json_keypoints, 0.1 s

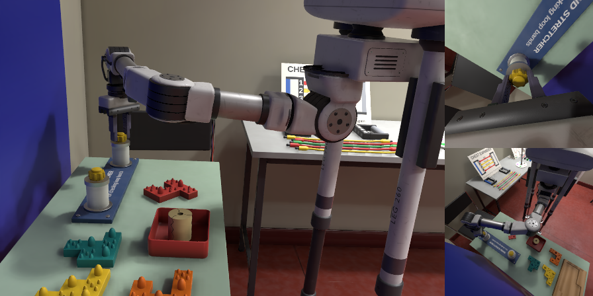R 692 -371 103, 0 0 -100, 80 60 0, 35. Base. Camera 723 830 477, -26 -91 -32, -96 26 5
{"arm": {"points": [692.0, -371.5, 223.1, 670.5, -387.6, 103.0, 714.4, -355.0, 103.2]}, "base": [0.0, 0.0, 0.000]}

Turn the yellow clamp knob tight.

{"arm": {"points": [692.4, -370.4, 222.4, 664.1, -392.4, 102.5, 720.7, -350.1, 102.2]}, "base": [0.0, 0.1, 0.000]}
